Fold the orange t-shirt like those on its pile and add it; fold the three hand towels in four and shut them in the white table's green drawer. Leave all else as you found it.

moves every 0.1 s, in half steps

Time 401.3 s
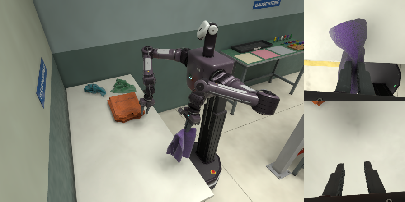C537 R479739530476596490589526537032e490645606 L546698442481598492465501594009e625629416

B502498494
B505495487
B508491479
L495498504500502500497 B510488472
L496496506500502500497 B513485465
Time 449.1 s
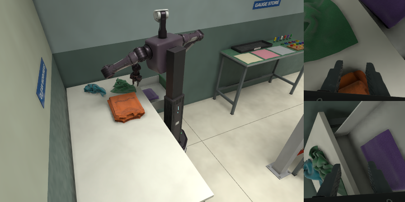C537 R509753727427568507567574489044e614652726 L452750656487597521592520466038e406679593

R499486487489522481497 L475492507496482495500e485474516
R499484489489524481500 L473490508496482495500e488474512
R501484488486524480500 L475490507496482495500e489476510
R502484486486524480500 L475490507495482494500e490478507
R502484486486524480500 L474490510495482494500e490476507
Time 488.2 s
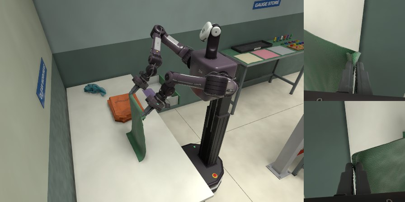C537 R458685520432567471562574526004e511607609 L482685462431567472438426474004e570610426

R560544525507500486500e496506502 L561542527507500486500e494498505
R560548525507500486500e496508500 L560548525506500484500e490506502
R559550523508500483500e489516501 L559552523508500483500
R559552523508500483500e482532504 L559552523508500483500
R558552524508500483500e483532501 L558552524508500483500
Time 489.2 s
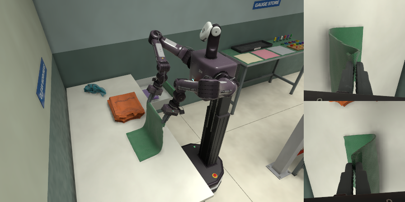C537 R490714534455587481580549533004e505617609 L514714475454587481420450467004e563617428

R519514507 L519516507504500494500
R508504503501500497500
hold
hold
L503498501
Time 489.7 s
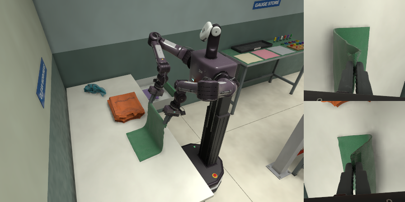C537 R492716535457588482581547534004e504620609 L516716476456588483419453466004e562618427

hold
R502498499 L503498501499500498500
hold
R504498498
hold
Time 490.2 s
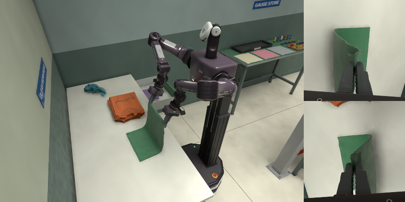C537 R492716534457588482581547534004e504620609 L516716476457588482418453466004e562617428

hold
hold
hold
R503498501500500500530
hold
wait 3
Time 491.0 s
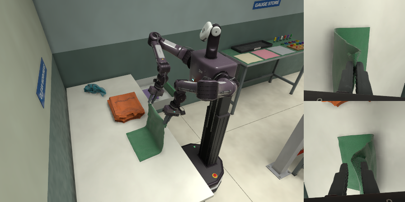C537 R492716534457588482581547534027e504620609 L516716476457588482418453466004e562617428

hold
hold
hold
hold
hold
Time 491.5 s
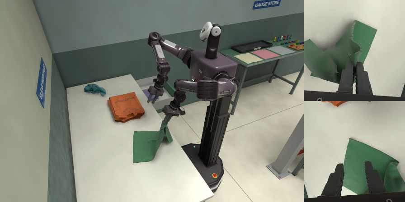C537 R492716534457588482582547534034e504620609 L516716476457588482418453466004e562617428

hold
hold
hold
hold
hold
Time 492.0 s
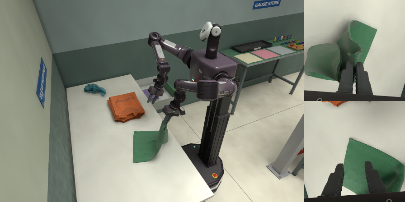C537 R492716534457588482582547534034e504620609 L516716476457588482418453466004e562617428

hold
hold
hold
hold
hold
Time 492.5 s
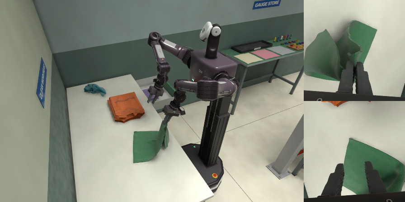C537 R492716534457588482582547534034e504620609 L516716476457588482418453466004e562617428

hold
hold
hold
hold
hold
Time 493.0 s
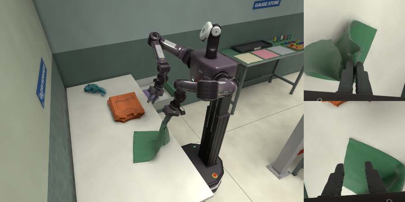C537 R492716534457588482582547534034e504620609 L516716476457588482418453466004e562617428

hold
hold
hold
hold
hold
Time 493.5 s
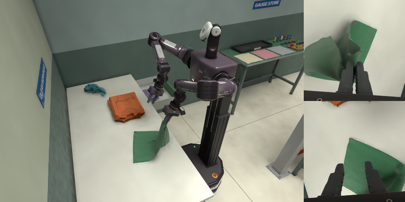C537 R492716534457588482582547534034e504620609 L516716476457588482418453466004e562617428

hold
hold
hold
hold
hold
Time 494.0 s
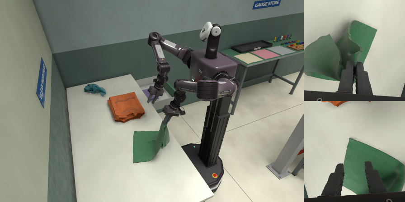C537 R492716534457588482582547534034e504620609 L516716476457588482418453466004e562617428

R498496501504494498500 L506502499
R495492503507486497500 L508504498499502498500
R490490502510478498500 L510508498500506496500
R487490501514474496500 L513512499499506494500
R486492502514472493500 L514512498499506494500
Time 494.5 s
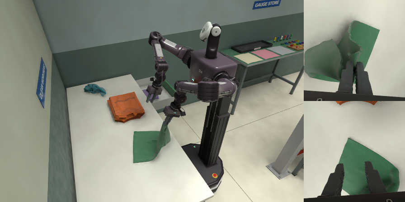C537 R490715535462591483577541549034e505619612 L518718476459589483416455469004e563619427

R485492501514470493500 L513512499499508494500
R485494501515470495500 L513512499501508493500
R484496499515470495500 L514512498499506494500
R486498498517470494500 L514512498499506494500e500500500
R485498496515470495500 L514512498499508494500e502500499
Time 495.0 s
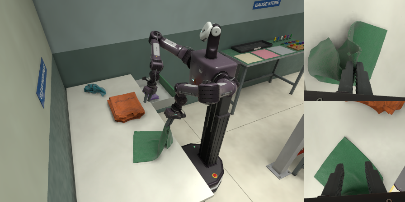C537 R485714535472595487561528575034e505618611 L521722475463592485412460475004e563620425

R487500495514470496500 L513510499499508494500e503506496
R489500496511468495500e498492481 L513510499499506494500
R489502496509468496500 L513508499500506496500
R489504496508468498500 L511506499498506496500
R491506495508468498500 L511506499498506496500
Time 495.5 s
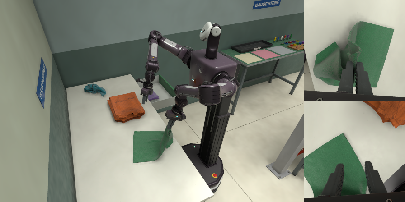C537 R481714533479597490536517592034e505616607 L523725475466593486409464480004e564621424

R491508495506466499500 L511508499500508496500
R490512493505466497500 L511508499500508496500
R490514493507468497500 L511508499500506496500
R492516493508468498500 L511506499498506496500
R491516491506466499500 L511506499498508496500
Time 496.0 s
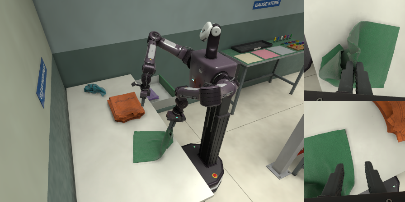C537 R477718531485598491505510599034e503617603 L525727474469594488406468486004e565622423

R489518492508466498500e487516477 L511508499497508495500
R490520493508468498500e486520475 L511508499500506496500
R491520491505468497500 L509506500500506496500
R491520491505468497500 L511506499500506496500
R489522492508466498500e488516470 L511508499498508496500
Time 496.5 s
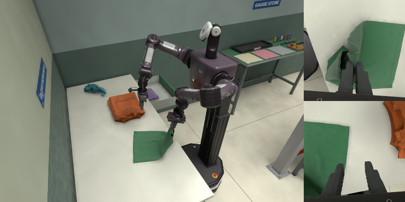C537 R474724529490599494474504596034e500620597 L528729474473596489404472492004e565623422

R489524492508468498500e486526471 L511508499498508496500
R492518493505474497500e490520478 L509506500
R496512495504482498500 L507502501501504497500
R499506498 L505500502
R502500499501498502500
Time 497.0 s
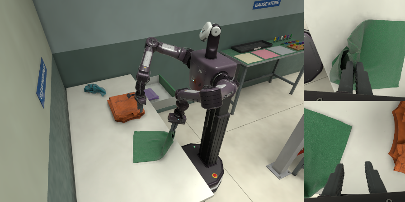C537 R472729527492600497454499589034e498624592 L529731474474596490404474497004e566624421

hold
hold
hold
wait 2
L502500499
hold
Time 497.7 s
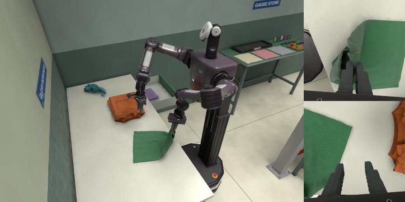C537 R472729527492600497454499589034e498624592 L529731474474596490404474497004e566624421

hold
L503498501
hold
B501503500
B502512501
B504525503
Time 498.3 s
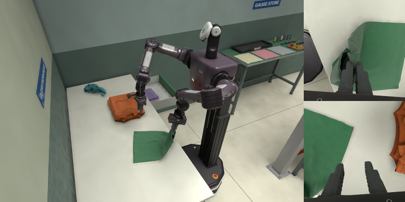C537 R472729525492600496454500589034e498624590 L530731471474596489403474497004e566624419

R506498493500500500500 L505500491500500500500 B505537504
B507547505
R505498491 B508553505
B508555505
B508553505
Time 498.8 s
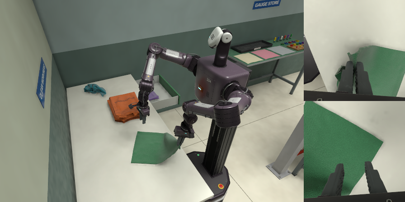C537 R479729493492600497452499588034e503624563 L537731441474596489404474495004e574624393

B507548505
B506539504
B505529503
B503517502
hold
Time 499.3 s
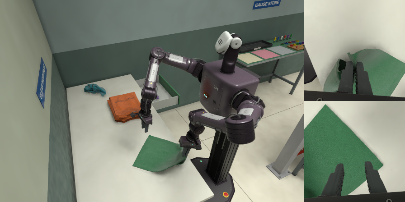C537 R483729475492600497451499587034e507624543 L542731423475596489404474494004e579624374

L500498509
hold
hold
hold
hold
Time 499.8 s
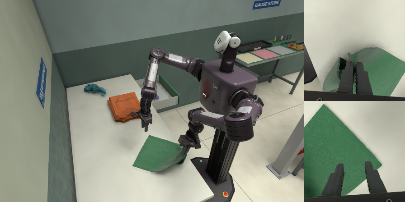C537 R482729477492600496451500587034e507624542 L542731425475596489404474494004e580624374

hold
hold
hold
hold
hold
